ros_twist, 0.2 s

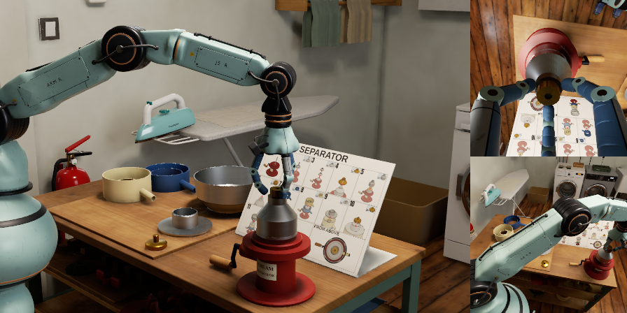R 383 -550 252, 1 0 -100, 39 92 1, 42, tips 0 -29 147, 25 14 147, -25 15 147. Base. Camera -715 -1511 721, 68 68 -26, 71 -71 0

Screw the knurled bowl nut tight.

twist: {linear: {x: 0.000, y: 0.000, z: -0.002}, angular: {x: -0.04, y: -0.01, z: 2.05}}
gripper: {position: 0.042}
thumb: {thumb_x: 0.000, thumb_y: 0.000, thumb_z: 0.000}
index: {index_x: 0.000, index_y: 0.000, index_z: 0.000}
middle: {middle_x: 0.000, middle_y: 0.000, middle_z: 0.000}
cmd_vel: {linear: {x: 0.000, y: 0.000}, angular: {z: 0.00}}
